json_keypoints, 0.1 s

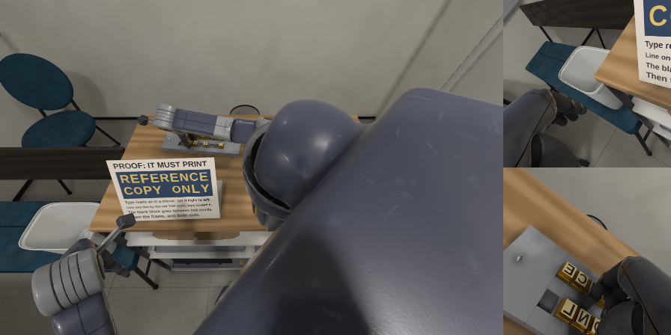R 548 -448 35, -2 4 -100, 39 -92 -4, 15, tips 15 26 125, 15 67 125, 7 44 67, -10 42 60, -21 40 54. L 428 4 97, 0 0 -100, -100 0 0, 96, tips 15 12 123, 21 -106 124, 4 -106 125, -13 -107 122, -28 -104 102. Base. Head -62 54. Camera 67 -66 638, 27 -52 -81, -88 -47 0
{"right": {"points": [550.2, -453.0, 155.3, 541.4, -432.4, 36.1, 554.9, -464.2, 34.7], "thumb": [15.4, 25.7, 124.6], "index": [15.4, 66.8, 124.9], "middle": [6.8, 43.7, 67.1], "ring": [-9.5, 41.8, 59.9], "little": [-21.3, 40.1, 54.4]}, "left": {"points": [428.6, 3.4, 217.0, 370.3, 3.6, 97.2, 486.3, 3.7, 96.9], "thumb": [15.0, 12.0, 123.1], "index": [21.1, -105.7, 124.2], "middle": [4.0, -106.2, 125.3], "ring": [-12.6, -106.9, 121.5], "little": [-28.2, -104.4, 102.2]}, "base": [0.0, 0.0, 0.000], "head": [-1.083, 0.943]}

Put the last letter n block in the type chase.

{"right": {"points": [550.7, -453.8, 159.6, 541.5, -432.5, 40.5, 555.4, -465.5, 39.0], "thumb": [15.5, 25.3, 124.6], "index": [15.3, 69.5, 125.7], "middle": [6.6, 43.6, 67.8], "ring": [-9.6, 41.9, 59.7], "little": [-21.0, 40.1, 54.3]}, "left": {"points": [428.7, 3.3, 217.1, 370.3, 3.4, 97.3, 486.3, 3.4, 96.9]}, "base": [0.2, 0.1, 0.000], "head": [-1.081, 0.942]}
